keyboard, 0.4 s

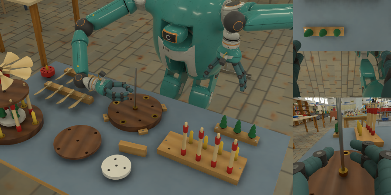R -83 841 1181, 92 1 -40, -40 1 -92, 26, tips 0 -22 146, 12 21 147, -12 21 147. L 293 688 1049, 0 100 0, -85 0 53, 126, tips 0 75 145, 12 -74 147, -12 -74 147. Base. Camera 1709, 0 59 81, 100 0 0

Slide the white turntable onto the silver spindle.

R> a19 w8
